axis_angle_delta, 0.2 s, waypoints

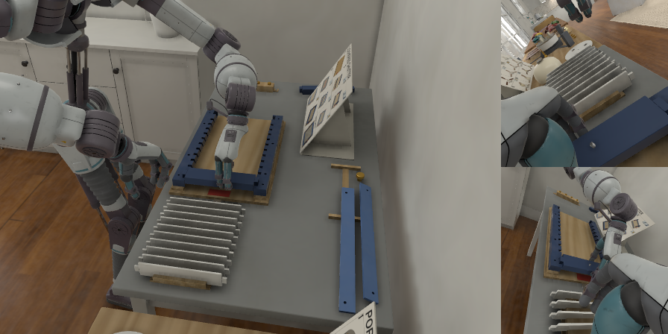R 339 -453 991, 0 -1 -100, 48 88 -1, 50, tips 22 23 153, 30 93 155, 6 93 154. L 500 -213 860, 0 -1 -100, 2 100 -1, 49, tips 21 -23 153, 29 -92 154, 5 -92 154. Base. Camera 757 -1329 1736, -13 80 -59, 99 16 0

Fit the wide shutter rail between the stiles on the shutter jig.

right position: 0.0 0.0 0.0; gripper: 4.9; thumb: 0.0 0.0 0.0; index: 0.0 0.0 0.0; middle: 0.0 0.1 0.0
left position: 0.1 0.0 -1.0; rotation: 0.56 0.83 -0.01 0.7; gripper: 3.4; thumb: 0.3 -3.7 -1.0; index: 0.0 2.6 -0.7; middle: 0.1 1.3 -0.4
